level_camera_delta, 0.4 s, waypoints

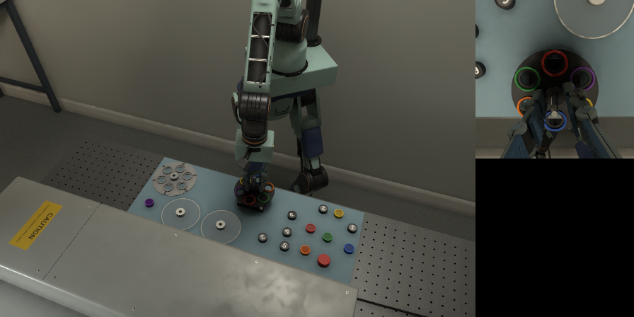R 25 871 714, 0 100 0, -99 0 11, 24. Camera 941, -2 73 68, 100 2 0

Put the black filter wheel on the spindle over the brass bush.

R500517500500500500515
